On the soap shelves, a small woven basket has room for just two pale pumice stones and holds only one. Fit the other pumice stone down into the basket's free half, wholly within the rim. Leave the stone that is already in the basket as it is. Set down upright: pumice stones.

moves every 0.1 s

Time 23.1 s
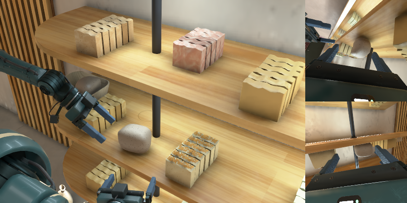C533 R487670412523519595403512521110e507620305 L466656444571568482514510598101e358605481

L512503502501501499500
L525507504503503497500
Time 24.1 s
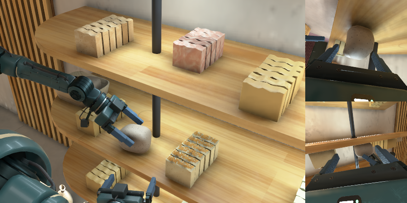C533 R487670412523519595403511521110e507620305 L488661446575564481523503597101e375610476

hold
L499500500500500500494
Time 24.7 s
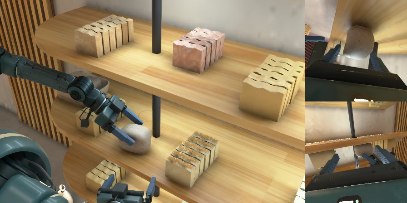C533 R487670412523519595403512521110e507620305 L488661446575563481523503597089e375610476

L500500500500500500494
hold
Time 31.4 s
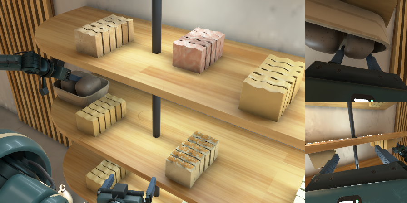C533 R487670412523519595403512521110e507620305 L422659533546562563417505556060e325613479

hold
hold
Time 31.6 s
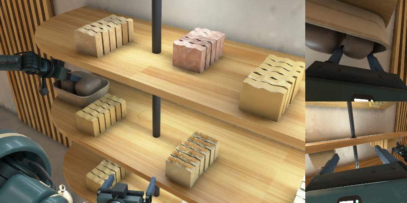C533 R487670412523519595403511521110e507620305 L422659533546562563417505556070e325613479

hold
L500499500500500500504
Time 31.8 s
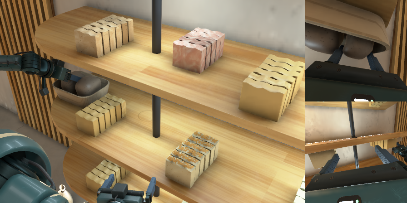C533 R487670412523519595403511521110e507620305 L422659533546562563417505556074e325613479

L498494499
L496487496500499499506
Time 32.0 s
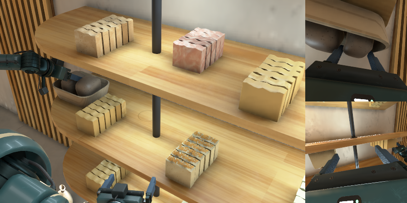C533 R487670412523519595403511521110e507620305 L422658533546562563417505556079e325613479

L493482493
L490480489501499498508
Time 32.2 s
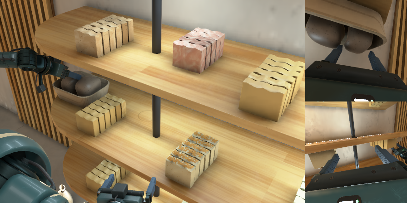C533 R487670412523519595403511521110e507620305 L420654531547561564417506555085e323612478

L486480482501499498500e481490495
L481482475501499498514
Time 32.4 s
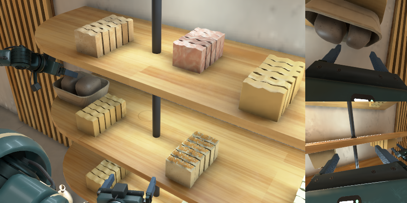C533 R487670412523519595403512521110e507620305 L417649527547560565417507555093e319610477

L476487469501498498500
L472492465500498498513
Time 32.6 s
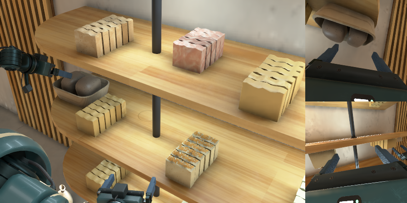C533 R487670412523519595403511521110e507620305 L413647521547559566416507554102e313609475

L470496464499498498500
L470499465
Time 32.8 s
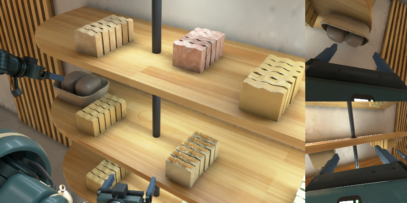C533 R487670412523519595403511521110e507620305 L407646514547559566415509553110e306608471

L475500470499499499500
L482500478
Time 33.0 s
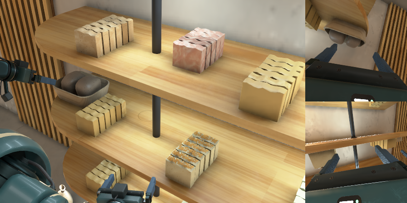C533 R487670412523519595403511521110e507620305 L400646505547559566415510552110e300608467

L490501488499500500500
hold
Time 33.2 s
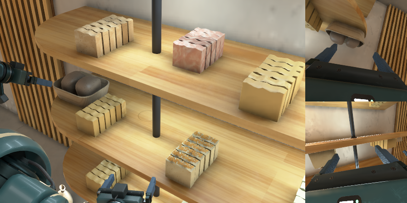C533 R487670412523519595403511521110e507620305 L399646503547559566415510552110e298608465

hold
hold
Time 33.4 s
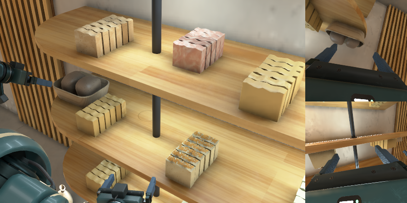C533 R487670412523519595403511521110e507620305 L399646503547559565415510552110e298607465

hold
hold
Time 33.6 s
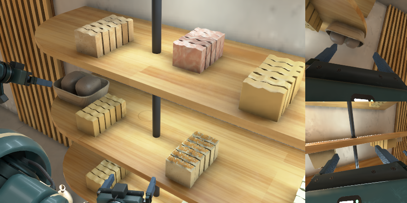C533 R487670412523519595403511521110e507620305 L399646503547559565415510552110e298607465

hold
hold
